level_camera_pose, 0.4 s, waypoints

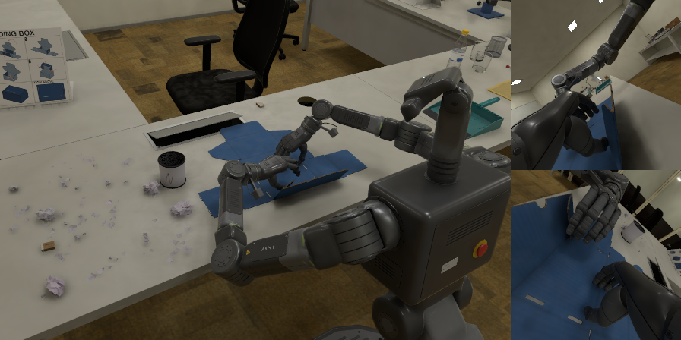R 183 946 1255, -1 100 0, -90 0 -44, 44, tips 15 17 124, 21 77 125, 4 77 125, -12 77 122, -28 79 109. L 161 908 1121, 55 77 33, -66 64 -39, 50, tips 15 -15 125, 21 -80 125, 4 -80 125, -12 -81 122, -28 -83 109. Base. Camera 963, 3 61 79, 100 -6 0
R546736564499600500410500456044t500500500i500500500m500500500r500500500l500500500 L540727530555577533434564461050t500500500i500500500m500500500r500500500l500500500 B500500500

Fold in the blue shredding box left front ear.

R546740563500600500410500456028t500507500i500496500m500498500 L528724531552577538438564455051t501502500
